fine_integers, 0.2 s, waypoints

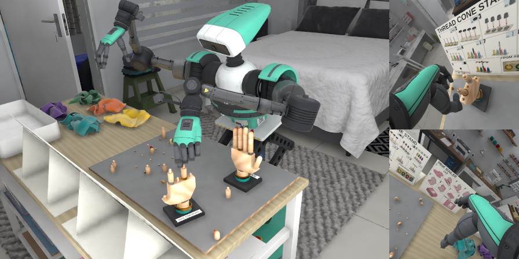R 462 -302 1192, 0 -1 -100, 100 0 0, 96, tips 15 -12 123, 21 106 124, 4 106 125, -13 107 122, -28 104 102. L 593 230 998, 0 -1 -100, -81 -58 0, 19, tips 17 -23 107, 17 -71 108, 6 -44 74, -10 -40 66, -21 -40 60. Base. Camera 1127 875 1512, -60 -67 -44, -72 69 -6
46154,-30183,119220,22190,22162,-85,9600,1493,-1203,12306,2112,10564,12424,394,10633,12532,-1255,10668,12163,-2815,10436,10223,59257,22961,99839,27865,-14362,97,1894,1700,-2318,10656,1702,-7065,10758,645,-4359,7407,-954,-4038,6577,-2117,-3951,5992,0,0,0

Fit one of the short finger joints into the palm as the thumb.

46137,-30174,119237,22188,22164,-77,9600,1492,-1200,12307,2112,10562,12425,393,10631,12533,-1256,10666,12164,-2816,10434,10224,59217,22610,99820,27997,-14288,-20,1939,1669,-2318,10701,1702,-7006,10784,647,-4364,7375,-959,-4040,6577,-2099,-3951,6007,-5,0,0
